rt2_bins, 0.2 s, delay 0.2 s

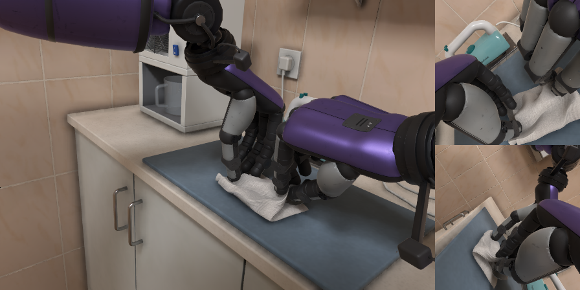R 755 -362 907, 58 13 -80, 48 75 47, 0, tips 26 69 218, 37 92 221, 7 88 220, -22 88 213, -48 92 191. L 860 -278 885, -1 5 -100, -70 72 4, 27, tips 27 -55 218, 37 -109 219, 7 -108 219, -22 -108 213, -48 -111 191. Camera 169 -256 1204, 93 5 -37, 8 -99 7

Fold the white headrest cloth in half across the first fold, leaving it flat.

0 128 128 128 128 128 128 255 128 128 128 128 128 128 128 128 128 128 128 128 128 128 128 126 129 128 127 127 128 236 127 126 129 128 130 128 128 130 128 128 130 128 128 130 128
